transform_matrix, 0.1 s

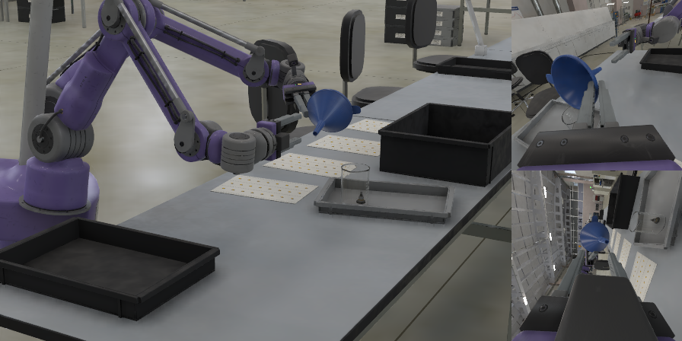R 452 -386 230, 73 68 0, 0 0 -100, 44. L 536 -231 230, -11 -97 -20, -99 13 -11, 7. Camera -121 -2162 692, 25 92 -29, 97 -26 0
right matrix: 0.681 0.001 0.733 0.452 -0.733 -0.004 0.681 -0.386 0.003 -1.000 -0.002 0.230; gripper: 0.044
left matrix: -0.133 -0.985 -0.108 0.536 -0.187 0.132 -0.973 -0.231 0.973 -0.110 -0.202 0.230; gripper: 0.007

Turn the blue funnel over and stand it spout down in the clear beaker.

right matrix: 0.682 0.000 0.731 0.443 -0.731 -0.004 0.682 -0.394 0.003 -1.000 -0.002 0.231
left matrix: -0.220 -0.972 -0.079 0.542 -0.313 0.147 -0.938 -0.235 0.924 -0.182 -0.337 0.230; gripper: 0.005
